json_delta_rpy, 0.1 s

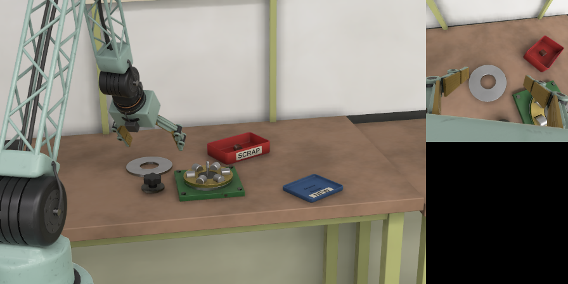R 791 222 88, 62 14 -77, 24 -97 1, 160. Base. Camera -859 -988 871, 80 48 -36, 51 -86 -3

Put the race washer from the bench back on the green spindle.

{"arm": {"position": {"x": 1.4, "y": 7.8, "z": -8.4}, "rotation": {"roll": -0.3, "pitch": 0.5, "yaw": 0.9}}}
